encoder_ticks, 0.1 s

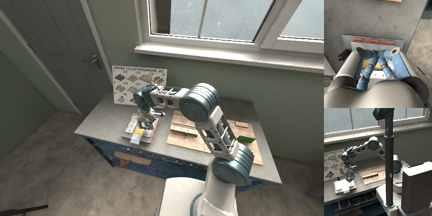R joints 12 -76 36 85 0 58 -75, 412 371 79, 0 0 -100, -76 65 0, 6, tips 0 -12 157, 13 0 157, 0 13 157, -13 0 157. Torso joints 577. Base. Camera 16 182 728, 65 16 -74, 24 -97 0
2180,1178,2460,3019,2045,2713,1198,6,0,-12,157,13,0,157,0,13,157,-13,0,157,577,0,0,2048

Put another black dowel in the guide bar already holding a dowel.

2180,1179,2470,3022,2045,2701,1199,0,0,-1,151,-4,0,147,0,-5,147,6,0,147,577,0,0,2048
